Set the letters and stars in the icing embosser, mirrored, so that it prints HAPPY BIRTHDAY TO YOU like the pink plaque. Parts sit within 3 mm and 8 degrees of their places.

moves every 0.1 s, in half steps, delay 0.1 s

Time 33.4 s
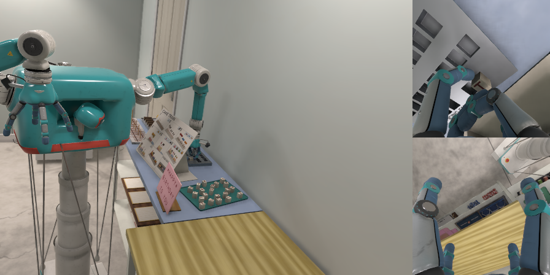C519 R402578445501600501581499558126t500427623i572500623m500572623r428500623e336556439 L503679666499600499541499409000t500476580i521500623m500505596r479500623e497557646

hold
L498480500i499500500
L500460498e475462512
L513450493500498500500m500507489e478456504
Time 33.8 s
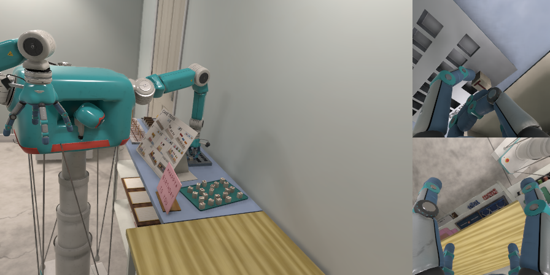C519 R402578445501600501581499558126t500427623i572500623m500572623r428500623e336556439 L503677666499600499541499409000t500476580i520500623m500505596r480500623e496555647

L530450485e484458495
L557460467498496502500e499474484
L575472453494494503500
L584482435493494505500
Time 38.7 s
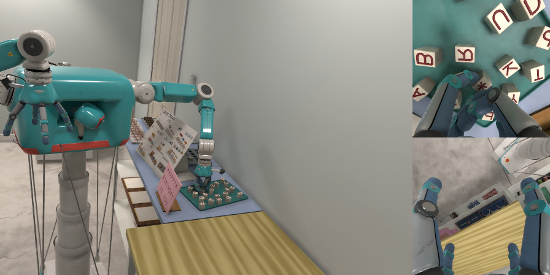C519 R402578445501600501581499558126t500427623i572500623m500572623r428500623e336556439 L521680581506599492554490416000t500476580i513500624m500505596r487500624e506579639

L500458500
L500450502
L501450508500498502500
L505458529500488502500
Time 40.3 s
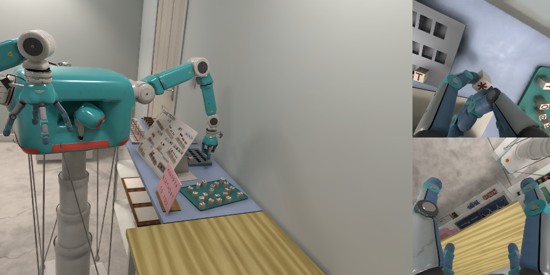C519 R402578445501600501581499558126t500427623i572500623m500572623r428500623e336556439 L527666653506600501599494511000t500476580i513500624m500505596r487500624e495546642

L488518605505452492500
L493522572504468496500
L495524538502484498500
L497526516500492500500
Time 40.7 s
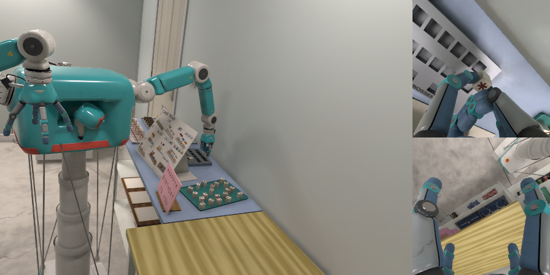C519 R402578445501600501581499558126t500427623i572500623m500572623r428500623e336556439 L525671672509599506591489540000t500476580i513500624m500505596r487500624e496553645

L498524504
L498516500
hold
hold
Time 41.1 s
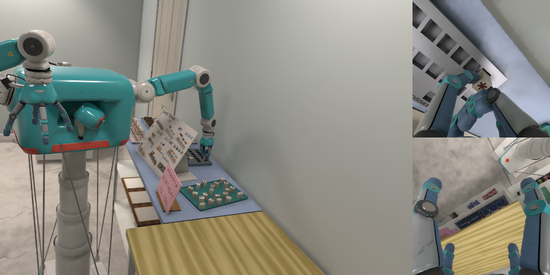C519 R402578445501600501581499558126t500427623i572500623m500572623r428500623e336556439 L525675673509599506590489542000t500476580i513500624m500505596r487500624e498558645

hold
L502498500
L504500498498502500500
L502502498
L498504500
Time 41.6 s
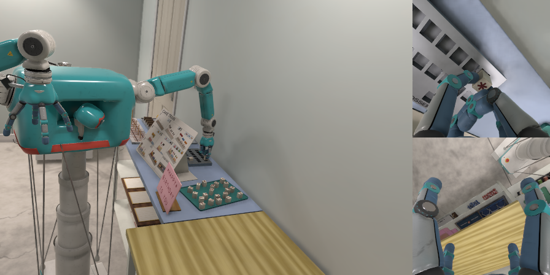C519 R402578445501600501581499558126t500427623i572500623m500572623r428500623e336556439 L526675673509599506590489541000t500476580i513500624m500505596r487500624e498558645

L498506500
L500510502
L500512502
L500514500
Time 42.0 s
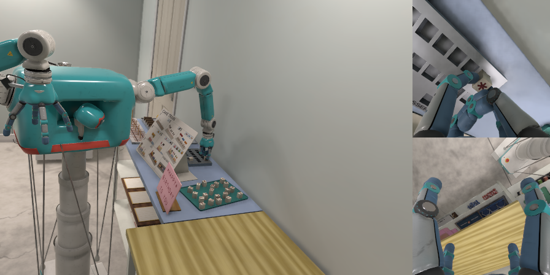C519 R402578445501600501581499558126t500427623i572500623m500572623r428500623e336556439 L526677673509599505591490541000t500476580i513500624m500505596r487500624e499560645

L500514500i498500498r503500498
L500510502i496500497r504500497
L500502502i495500496r505500496
L498496500i493500496r507500496
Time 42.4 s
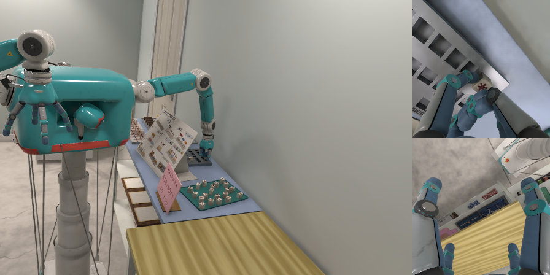C519 R401578445501600501581499558126t500427623i572500623m500572623r428500623e336556439 L526679672509599505591490541000t500476580i514500624m500505596r486500624e500562645

Li491500496r509500496
Li490500496r511500496
hold
hold
Li506500500r494500500
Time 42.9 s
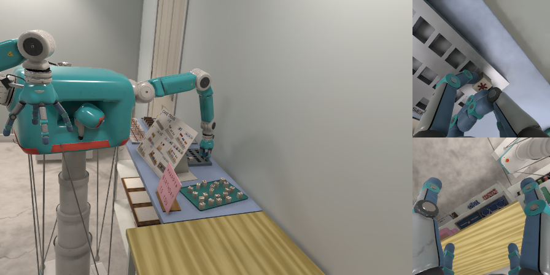C519 R402578445501600501581499558126t500427623i572500623m500572623r428500623e336556439 L526679672509599505591490541000t500476580i514500623m500505596r487500624e500562645

Li508500499r492500499
hold
L500498502r494500500
Li501500501r498500501
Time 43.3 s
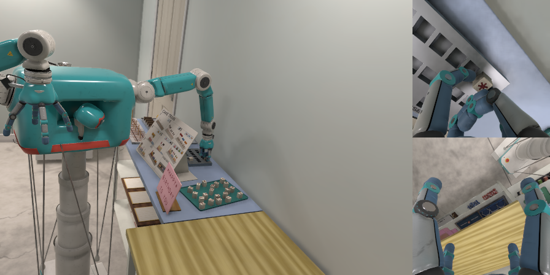C519 R402578445501600501581499558126t500427623i572500623m500572623r428500623e336556439 L525679672509599505591490541000t500476580i520500623m500505596r480500623e500561645

Lr500500501
hold
Li499500500
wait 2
L500478500
L500458498500502500500
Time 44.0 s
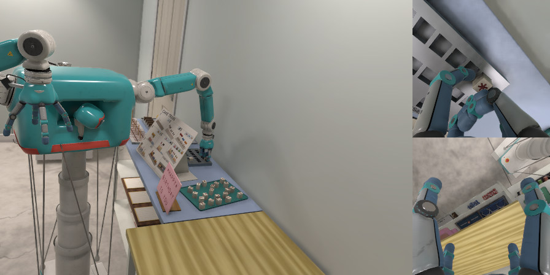C519 R402578445501600501581499558126t500427623i572500623m500572623r428500623e336556439 L526679673509599505591490541000t500476580i520500623m500505596r479500624e500562645

L501450486500506500500
L503452464498514502500
L508460432493526507500
L511468405491538513500
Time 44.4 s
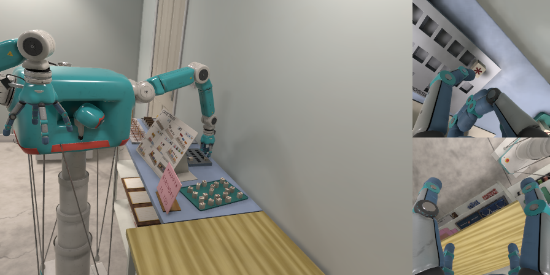C519 R402578445501600501581499558126t500427623i572500623m500572623r428500623e336556439 L526670669509600504593490536000t500476580i520500623m500505596r479500624e496552645

L510478388490544517500
L511486381489546515500
L507488380491544509500
L503490378494542501500e502500498
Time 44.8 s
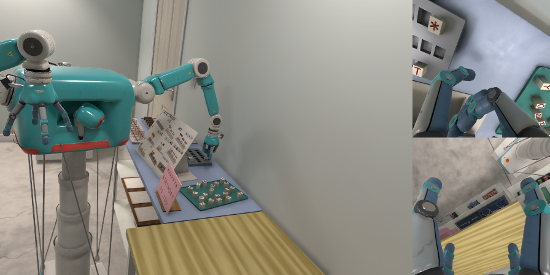C519 R402578445501600501581499558126t500427623i572500623m500572623r428500623e336556439 L528665645498600496600502506000t500476580i520500623m500505596r479500624e496548643

L497490377497538494500
L489492376497534490500
L475498381499528488500
L462502384501524488500
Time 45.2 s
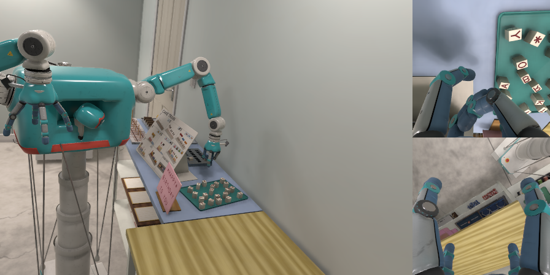C519 R402578445501600501581499558126t500427623i572500623m500572623r428500623e336556439 L527663614500600494596498474000t500476580i520500623m500505596r479500624e497549641

L448508391503518488500
L437514398503512488500
L436518410503508492500
L439520426501504494500
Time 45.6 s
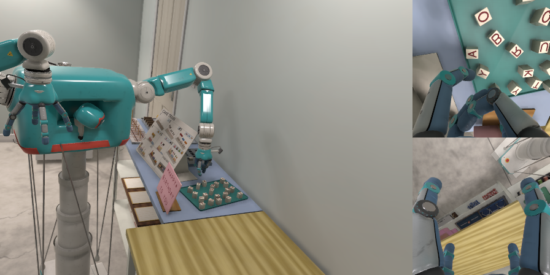C519 R402578445501600501581499558126t500427623i572500623m500572623r428500623e336556439 L517665593507600496592492462000t500476580i520500623m500505596r479500624e501556640

L456522450
L476520476
L491522493500500500500
L496524500
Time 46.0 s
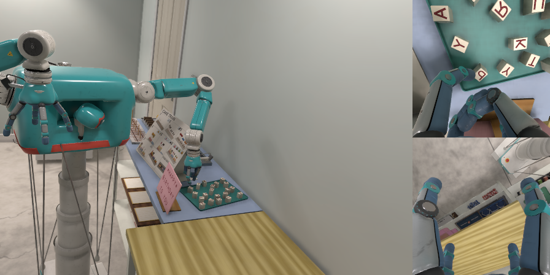C519 R402578445501600501581499558126t500427623i572500623m500572623r428500623e336556439 L507670581510599496591490460000t500476580i520500623m500505596r479500624e506569638

L498514502
hold
hold
hold
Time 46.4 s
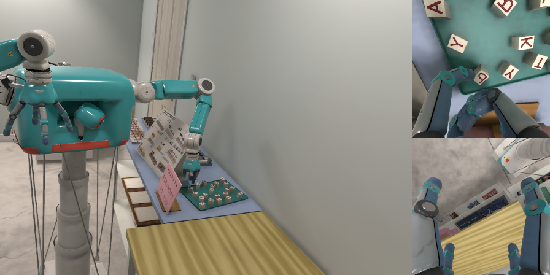C519 R402578445501600501581499558126t500427623i572500623m500572623r428500623e336556439 L507674581510599496591490460000t500476580i520500623m500505596r479500624e506573637

L500510500
L500522500
L500526502
L500522502
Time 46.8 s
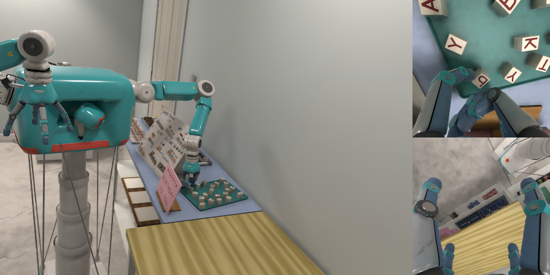C519 R402578445501600501581499558126t500427623i572500623m500572623r428500623e336556439 L507677581509599496591490460000t500476579i520500623m500505596r479500624e506575637

L498512502
hold
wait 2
Li491500500r509500500
hold
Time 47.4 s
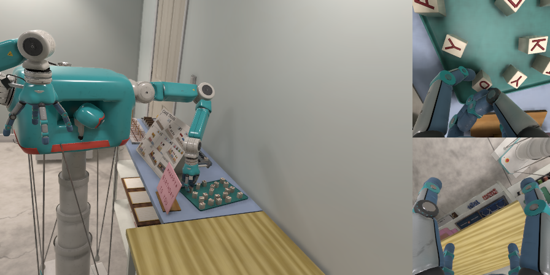C519 R402578445501600501581499558126t500427623i572500623m500572623r428500623e336556439 L507680581509599496591490460000t500476580i520500623m500505596r479500624e507578637

hold
Lr504500499
Li495500498r506500497
Li493500496r508500496
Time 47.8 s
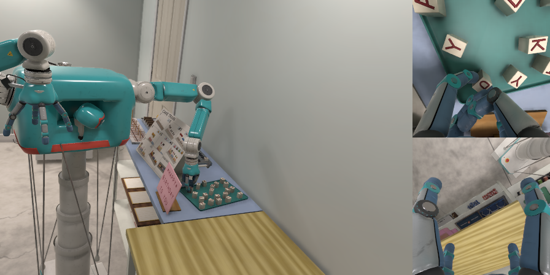C519 R402578445501600501581499558126t500427623i572500623m500572623r428500623e336556439 L507680581509599496591490460000t500476579i514500624m500505596r485500625e507578637

Li491500495r510500495
Li489500494r511500494
Li487500494r513500494
Li486500493r514500493
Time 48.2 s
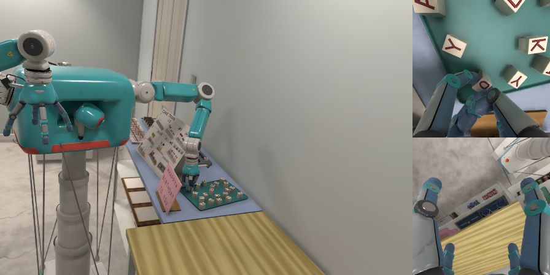C519 R402578445501600501581499558126t500427623i572500623m500572623r428500623e336556439 L507680581509599496591490460000t500476580i514500624m500505596r487500624e507578637

hold
hold
L500478500
L500458500
L500450502500498500500
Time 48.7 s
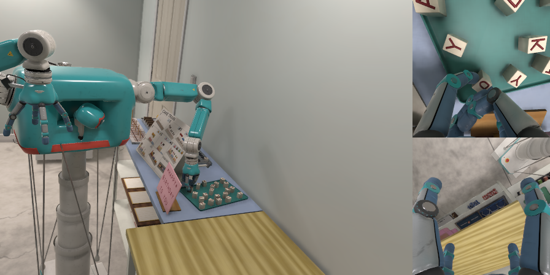C519 R402578445501600501581499558126t500427623i572500623m500572623r428500623e336556439 L507678581509599496591490460000t500476580i513500624m500505596r487500624e507576637

L503450506
L522456524500494500500
L540464546500488500500
L559472576500482502500
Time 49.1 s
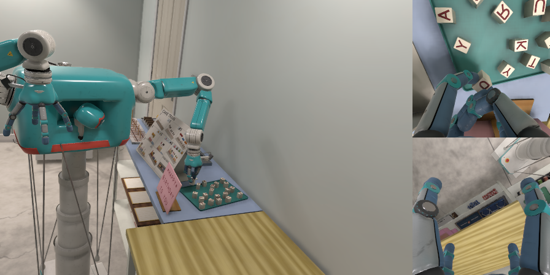C519 R402578445501600501581499558126t500427623i572500623m500572623r428500623e336556439 L509668584510599496592490462000t500476580i513500624m500505596r487500624e505566639

L573478599500476504500
L572486617497472506500
L561492626497472506500
L542498632500470504500
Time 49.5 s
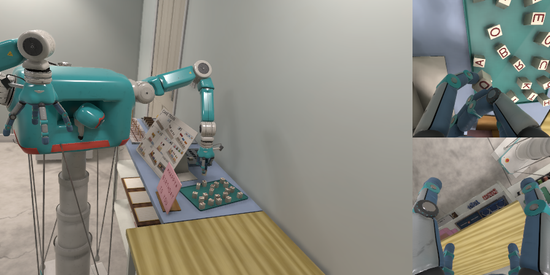C519 R402578445501600501581499558126t500427623i572500623m500572623r428500623e336556439 L523664604507600497597492479000t500476580i513500624m500505596r487500624e499551640

L524504637502470504500
L505508639502470504500
L491510640502470504500
L479508639502470500500
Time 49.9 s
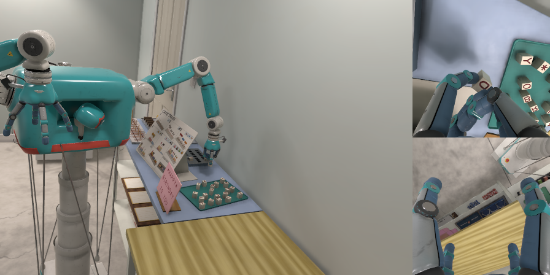C519 R402578445501600501581499558126t500427623i572500623m500572623r428500623e336556439 L529665633504600498600496502000t500476579i513500624m500505596r487500624e496547642

L472506634502470498500
L470506628504474496500
L469506620505476492500e490518521
L470506606505478492500e494522518
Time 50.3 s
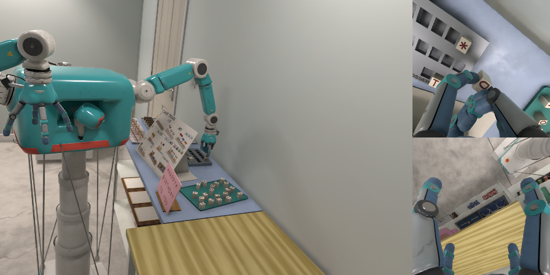C519 R402578445501600501581499558126t500427623i572500623m500572623r428500623e336556439 L525667663506600501597494524000t500476580i513500624m500505596r487500624e494549646

L474506590504482496500
L477506580504486498500
L484512563502490498500
L492518541500492498500
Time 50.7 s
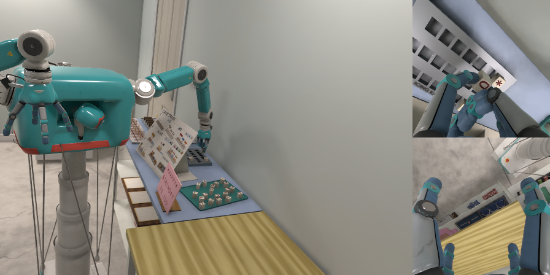C519 R402578445501600501581499558126t500427623i572500623m500572623r428500623e336556439 L519669683509599505592490537000t500476580i513500624m500505596r487500624e495554647

L494522522
L495526506
L498520500e508522497
L498508500e500508504
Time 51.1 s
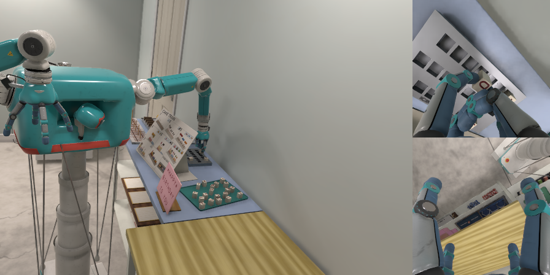C519 R402578445501600501581499558126t500427623i572500623m500572623r428500623e336556439 L518674689510599505591489540000t500476580i513500624m500505596r487500624e501563644

hold
hold
hold
hold
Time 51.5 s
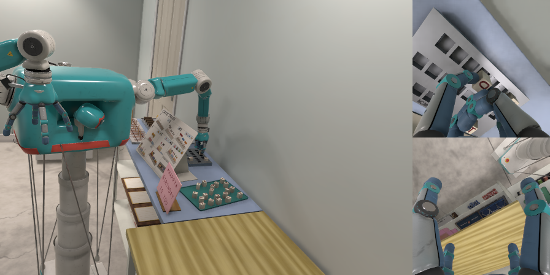C519 R402578445501600501581499558126t500427623i572500623m500572623r428500623e336556439 L518675689510599505591489540000t500476580i513500624m500505596r487500624e500564644

L502500502498498500500
L502504502496498500500
L502506502
L502504500
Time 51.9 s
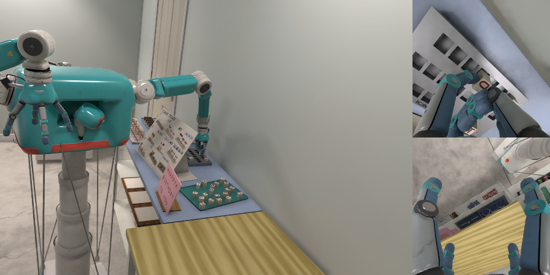C519 R402578445501600501581499558126t500427623i572500623m500572623r428500623e336556439 L518676689510599504590489541000t500476580i513500624m500505596r487500624e501565644

L500506500
L498510502e497510508
L498512502e500512504
L500514502e500512502
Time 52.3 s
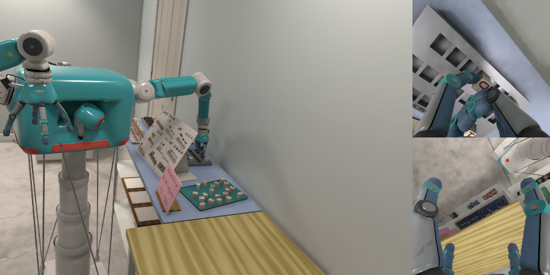C519 R402578445501600501581499558126t500427623i572500623m500572623r428500623e336556439 L518678689510599504590489541000t500476580i513500623m500505596r487500623e501567645

L500516500i498500500r502500500
L500512500i497500499r503500499
L500504500i496500499r505500498
L500500500i494500498r507500497
Li492500498r509500497
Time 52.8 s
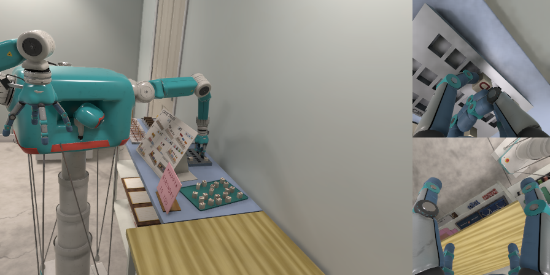C519 R401578445501600501581499558126t500427623i572500623m500572623r428500623e336556439 L518679689510599504590489541000t500476579i513500624m500505596r486500624e501569645

L500500500i491500497r511500496
Li490500496r513500495
L500500500i489500495
Li498500497r504500497
Li503500499r498500499
Li508500499r492500499
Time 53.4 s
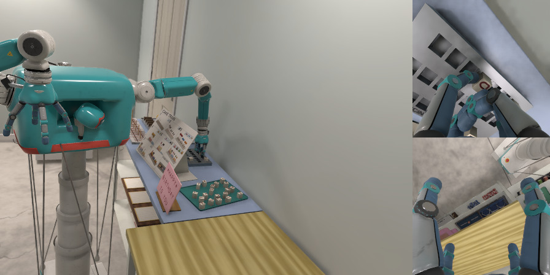C519 R402578445501600501581499558126t500427623i572500623m500572623r428500623e336556439 L518679689510599504590489541000t500476580i514500624m500505596r486500624e501568645

Li509500500
Li506500501r491500500
Li501500500r497500500
Lr501500500
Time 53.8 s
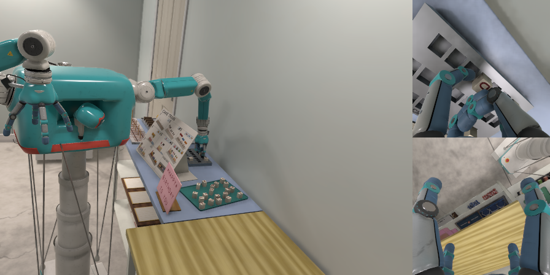C519 R402578445501600501581499558126t500427623i572500623m500572623r428500623e336556439 L518679689510599504590489541000t500476579i521500624m500505596r479500623e501569645

hold
hold
hold
L500480500
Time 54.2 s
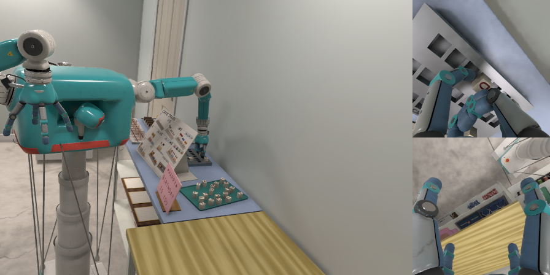C519 R402578445501600501581499558126t500427623i572500623m500572623r428500623e336556439 L518679689510599504590489541000t500476580i521500623m500505596r480500623e501569645

L500460498
L501448484500504500500
L503450462500510502500
L507460426497518508500
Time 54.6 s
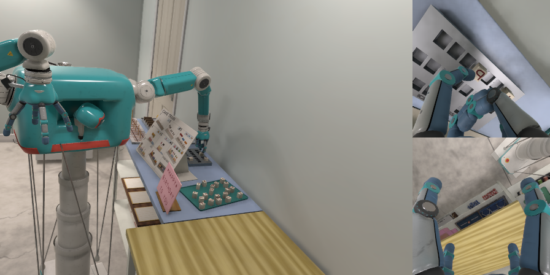C519 R402578445501600501581499558126t500427623i572500623m500572623r428500623e336556439 L519671686510599504591489539000t500476580i521500623m500505596r480500623e499561646

L512472395493524511500e483444492
L516480375491530515500
L515488361490534521500
L517492359490534517500
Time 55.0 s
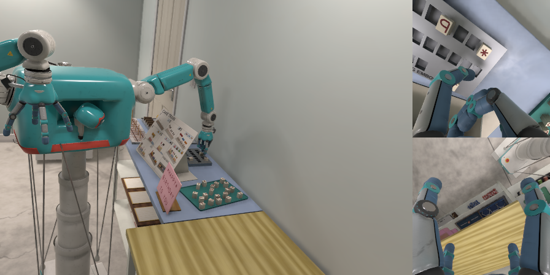C519 R402578445501600501581499558126t500427623i572500623m500572623r428500623e336556439 L521666662500600497598500521000t500476580i521500623m500505596r480500623e495549645

L515494363491534509500
L511494362494532503500
L509496362496532500500
L507496360496532498500
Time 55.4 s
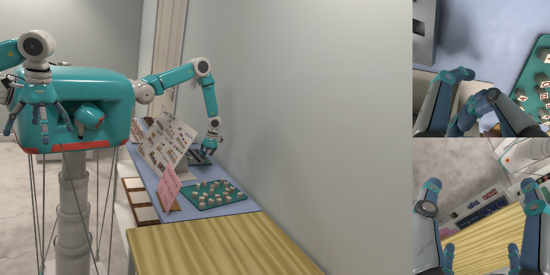C519 R402578445501600501581499558126t500427623i572500623m500572623r428500623e336556439 L523665632492600494600507496000t500476580i521500623m500505596r480500623e496546641

L505498360496532496500
L501500361499534494500
L499500363501534492500
L499500363503532490500
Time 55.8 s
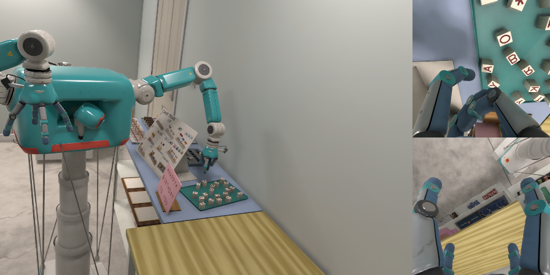C519 R402578445501600501581499558126t500427623i572500623m500572623r428500623e336556439 L524665601494600495595504470000t500476579i520500623m500505596r480500623e500553640

L497502363503532490500
L495506363503532492500
L494508367505532494500
L491510375504530496500
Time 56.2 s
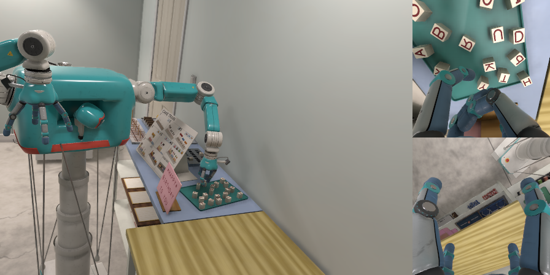C519 R402578445501600501581499558126t500427623i572500623m500572623r428500623e336556439 L523666571499600498585500448000t500476580i520500623m500505596r480500623e507577637

L490514391502526498500
L493516427500518500500
L495518463500510500500
L497520488
